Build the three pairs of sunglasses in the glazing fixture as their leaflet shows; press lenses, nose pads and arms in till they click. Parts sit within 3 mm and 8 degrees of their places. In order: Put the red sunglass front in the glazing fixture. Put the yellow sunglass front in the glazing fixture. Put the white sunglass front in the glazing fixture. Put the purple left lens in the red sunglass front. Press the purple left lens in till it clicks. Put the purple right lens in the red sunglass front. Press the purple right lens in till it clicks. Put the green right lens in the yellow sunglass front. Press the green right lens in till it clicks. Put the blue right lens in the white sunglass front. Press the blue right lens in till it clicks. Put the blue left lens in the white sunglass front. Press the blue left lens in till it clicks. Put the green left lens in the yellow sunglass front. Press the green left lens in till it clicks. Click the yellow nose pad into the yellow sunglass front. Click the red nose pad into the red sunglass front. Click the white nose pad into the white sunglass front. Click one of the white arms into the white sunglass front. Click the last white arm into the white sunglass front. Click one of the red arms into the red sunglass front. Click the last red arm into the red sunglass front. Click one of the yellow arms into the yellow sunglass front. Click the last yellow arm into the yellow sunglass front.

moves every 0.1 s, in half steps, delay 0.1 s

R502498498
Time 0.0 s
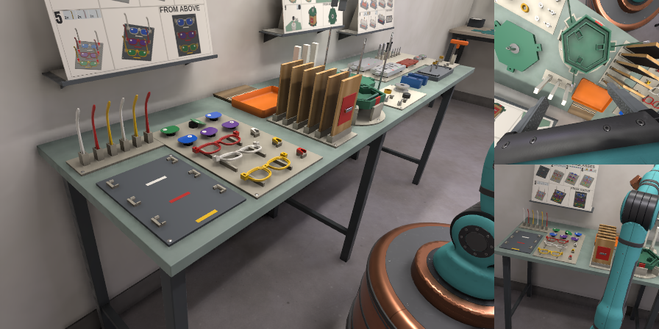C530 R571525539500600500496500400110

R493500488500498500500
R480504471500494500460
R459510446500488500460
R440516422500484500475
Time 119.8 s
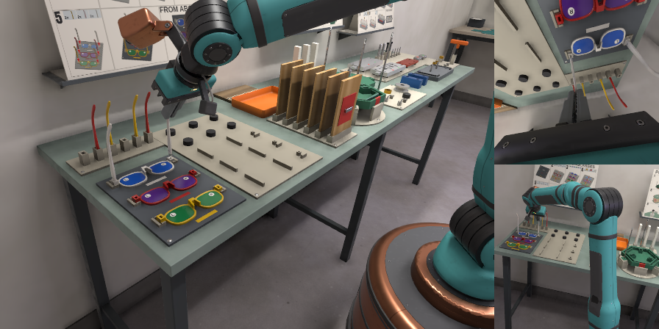C530 R460572422456580541432500427003

R502514500
R502512500
R502512500
R502512500
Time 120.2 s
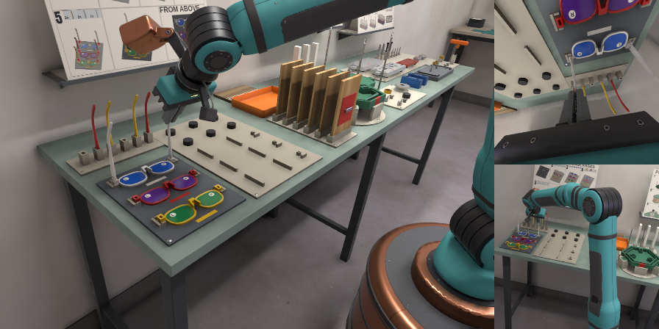C530 R460575422456580541432500427003

R502516500
hold
hold
R500506502
R500498502498500498515
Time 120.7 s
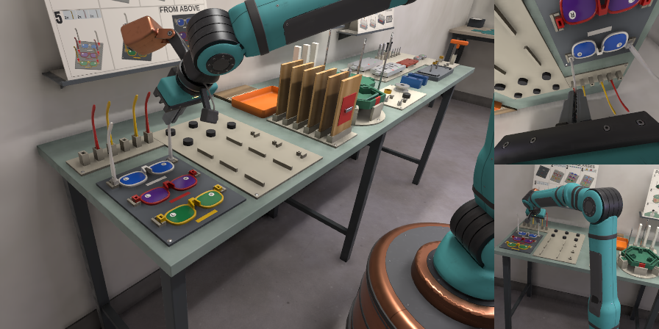C530 R460575422455579542432500427003

hold
R502496500
hold
hold
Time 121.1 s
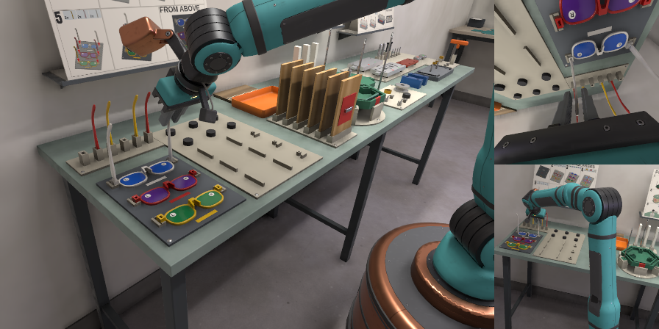C530 R460575422456580541432500427018

hold
hold
R504480498
R508458494
R515426491
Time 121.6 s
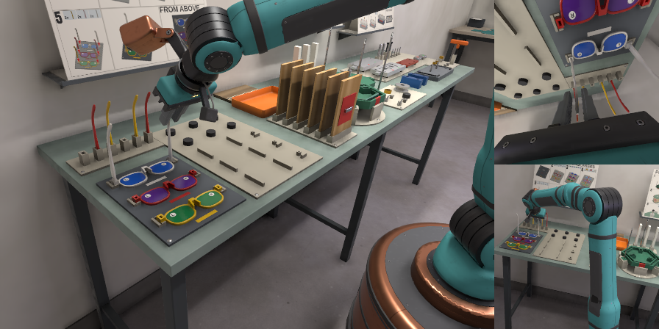C530 R460574422456580541432500427018

R512412497
R486424529
R456454566
R435486592
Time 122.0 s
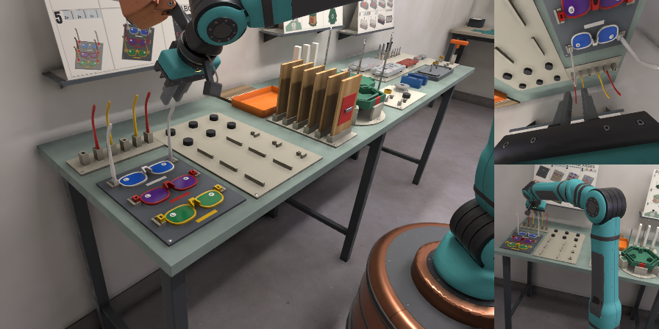C530 R462561421455580541432500427018

R432500594502500502500
R445502579
R463498558
R480496531
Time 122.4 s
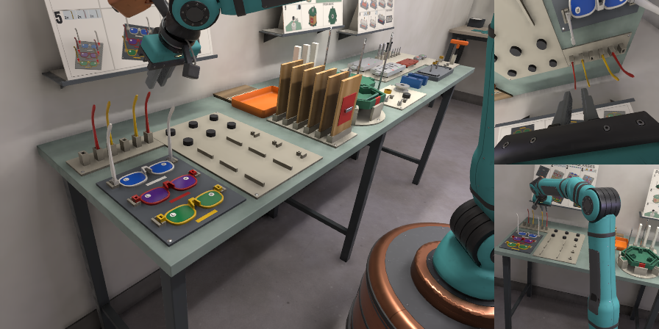C530 R450560437456580541432500427018

R493498514
hold
hold
hold
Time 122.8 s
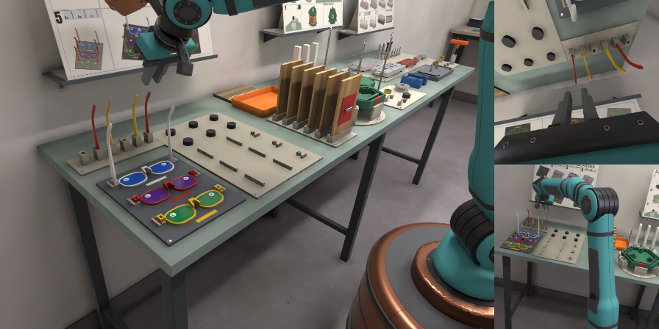C530 R447560441455579542432500427018

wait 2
R492524508
R483552515
R477572521
R481566519
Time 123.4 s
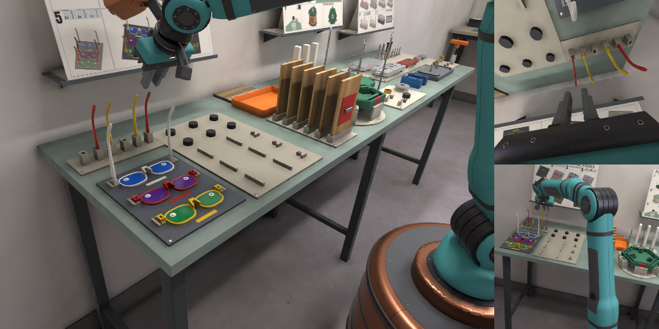C530 R446564442455579542432500427018

R487546513
R493526510
R498510504
hold
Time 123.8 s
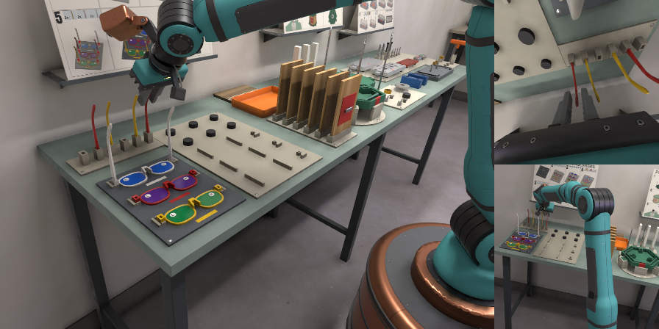C530 R443574445455579542432500427018

hold
R502496500500500500481
hold
hold
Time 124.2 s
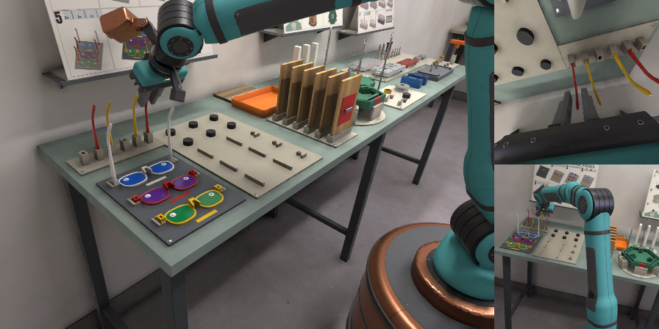C530 R442574445455579542432500427014

hold
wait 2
R502476500
R502454500
R502432500
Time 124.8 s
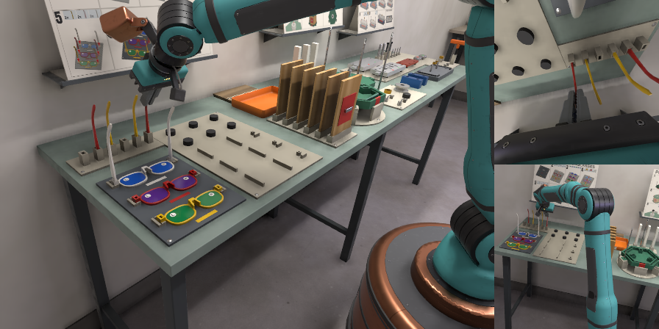C530 R442574445455579542432500427003

R504426498
R516444493
R533464486
R562490474
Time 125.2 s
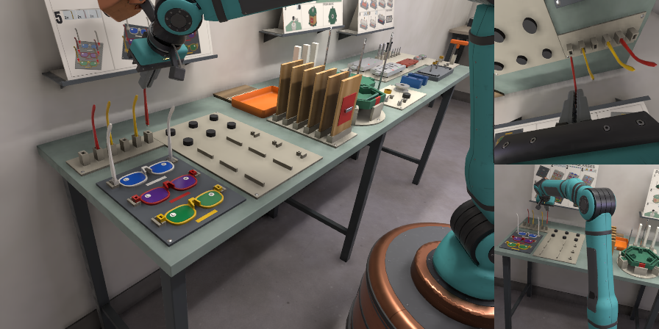C530 R443562445455579542432500427003

R586502461
R602508442
R601510424498502498500
R588512407
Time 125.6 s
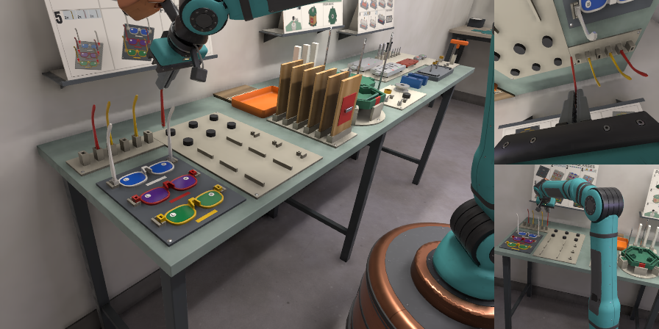C530 R456562439454579542432500427003

R576514396
R562514391
R550510393
R535508410498500498500
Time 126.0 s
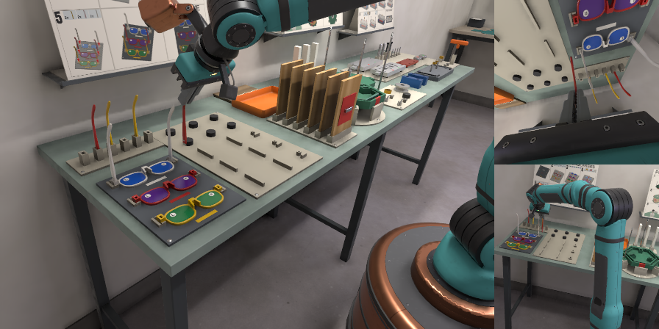C530 R470565421455579542431500427003

R524504433
R514502465
R507500484
R502498498
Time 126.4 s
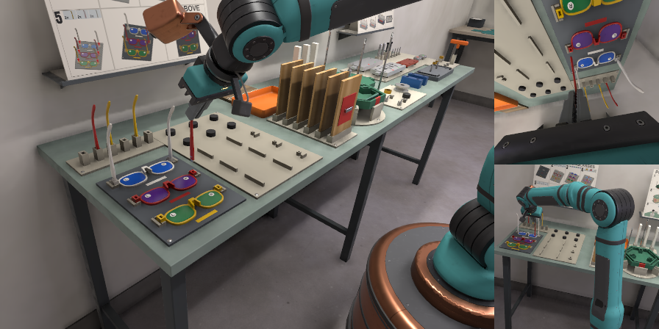C530 R475566408456580542431500428003

hold
hold
R502514500
R502528500
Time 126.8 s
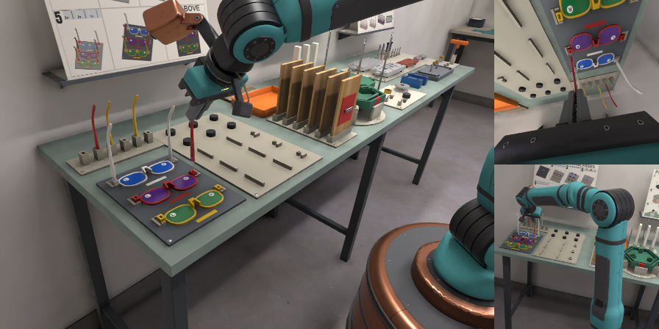C530 R475566408456580541431500427003

R502532500
R502524500
R502514500
R502512500
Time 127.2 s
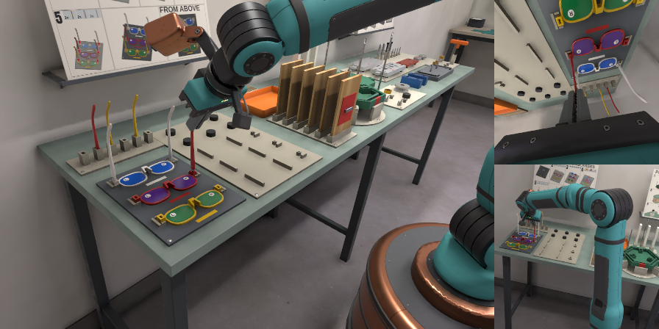C530 R475572408456580541431500427003

R502512500
R502514500
R500518502
R500522502
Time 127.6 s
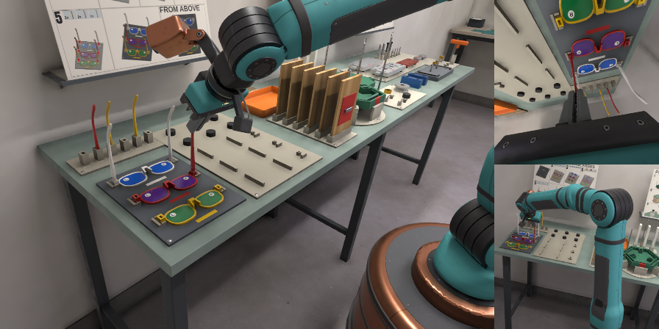C530 R476572407455579542431500427003

hold
hold
hold
R500512502
R500504502
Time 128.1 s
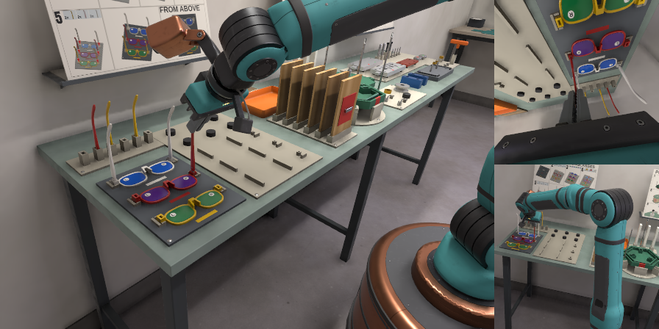C530 R476572407455579542431500427003

hold
hold
R502502502
hold
hold
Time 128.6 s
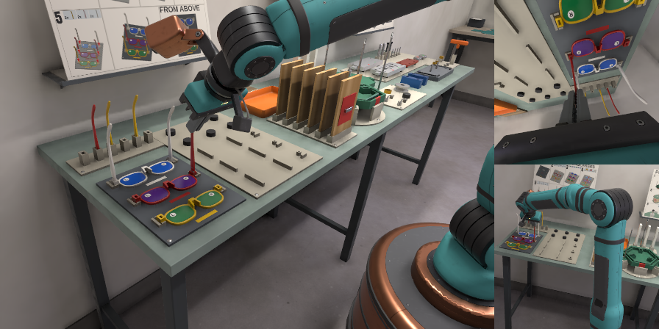C530 R475572407456580542431500427003

R502496502
R502486502
R502470502
R502456500
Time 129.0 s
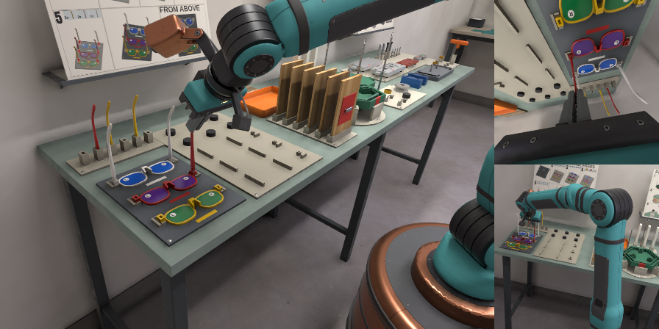C530 R475571408456580541431500427003

R502464500
R502480500
hold
hold
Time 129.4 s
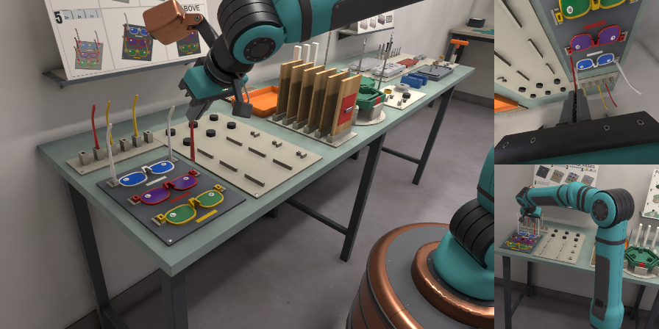C530 R475566408456580541431500427003

hold
R502516500
R502530500
R502532500
R504520500
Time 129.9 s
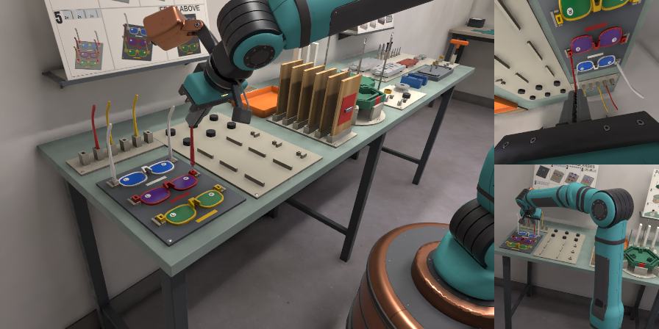C530 R475570407456580541431500427003

R504510500
R502506500
R502506502
R502506500
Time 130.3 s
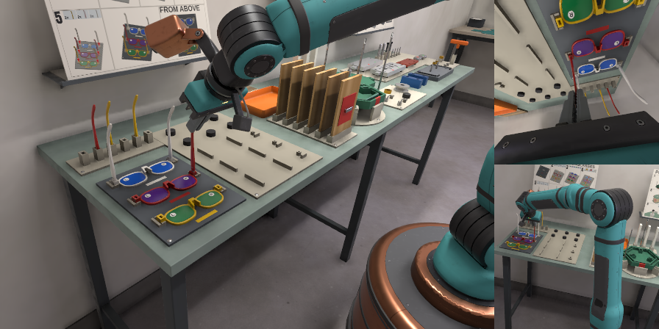C530 R475572407456580541431500427003

hold
hold
hold
R502504502
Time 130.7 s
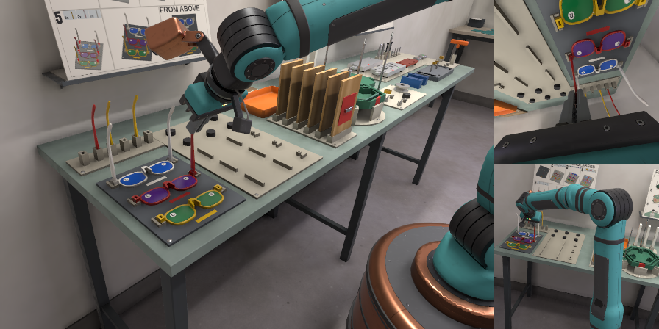C530 R475573407456580542431500427003

R502508502
R502512502
R502516500
hold
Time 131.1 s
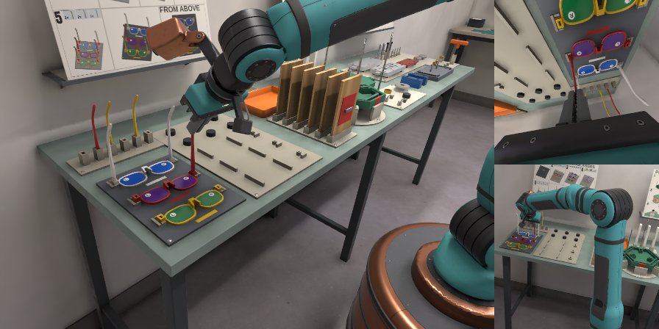C530 R476573407456579542431500427003

hold
R500514502
hold
hold
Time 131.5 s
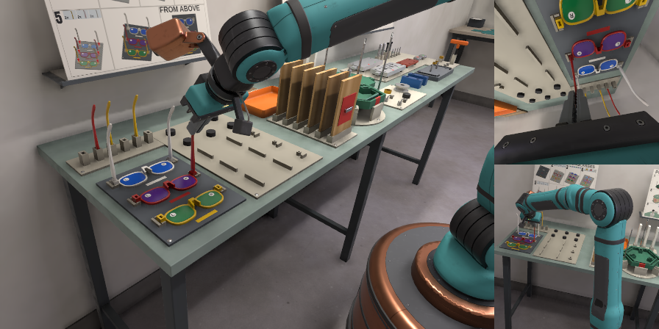C530 R476573407455579542431500427003

R500506502
R500498502498500498514
hold
R502494502
hold
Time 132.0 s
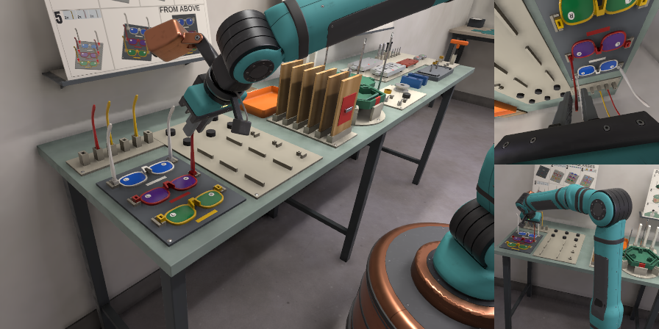C530 R475574408456580541431500427017

R504494500
hold
hold
R506478496
R508456492
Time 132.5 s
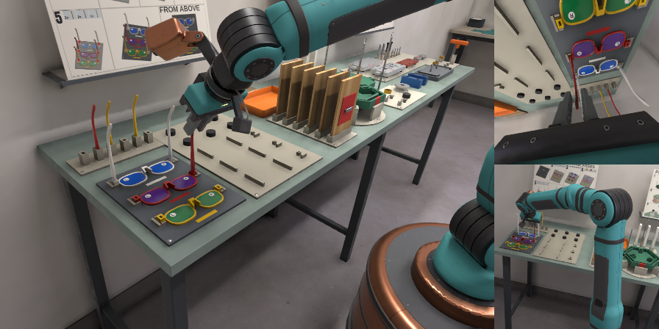C530 R475573408456580541431500427017

R509424486
R497408488
R454426499
R409458515
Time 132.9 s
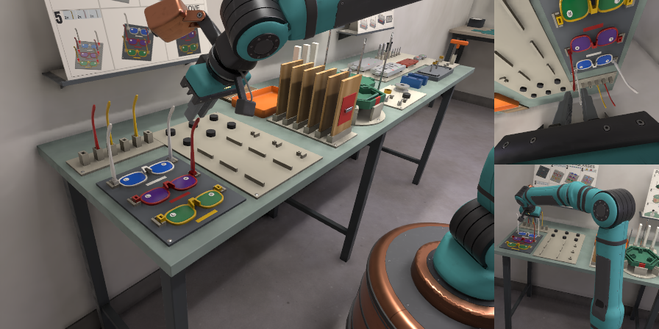C530 R476563406456580541431500427017

R374492527502500500500
R366504532
R368506532502498502500
R370506533
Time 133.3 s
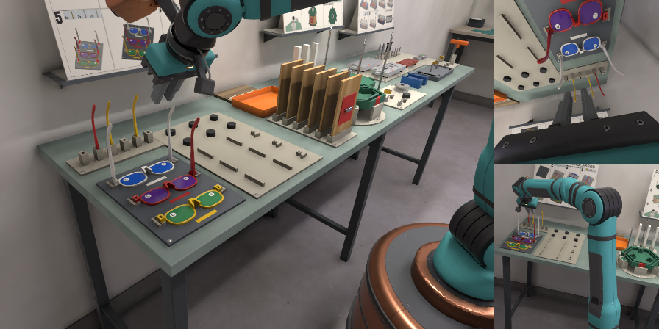C530 R457558409457580542431500427017

R372506533
R378504531
R400502524502500504500
R429502518
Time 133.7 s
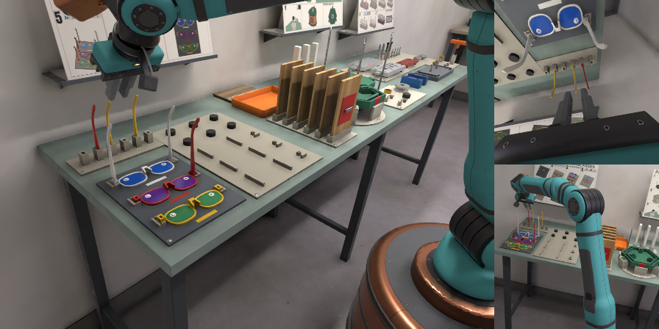C530 R434559415456580541432500427017

R463500510
R486496505
hold
hold
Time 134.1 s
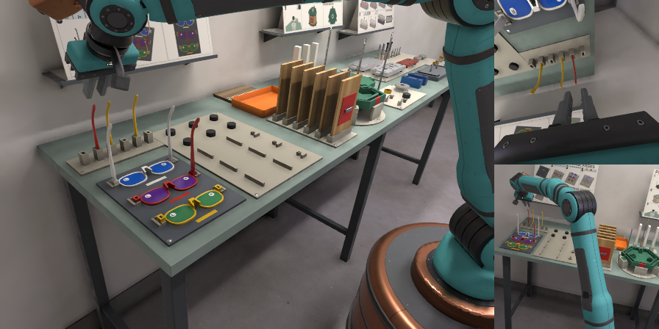C530 R425560417455579542432500427017

hold
R492526508
R483552515502502498500
R477572521
